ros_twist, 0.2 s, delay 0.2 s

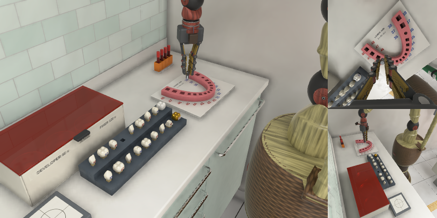R 552 -124 141, 0 1 -100, -68 -73 -1, 13. Camera 30 828 710, 45 -68 -58, -83 -56 0

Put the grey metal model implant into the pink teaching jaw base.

twist: {linear: {x: -0.003, y: -0.243, z: -0.047}, angular: {x: -0.03, y: -0.01, z: 0.13}}
gripper: {position: 0.000}
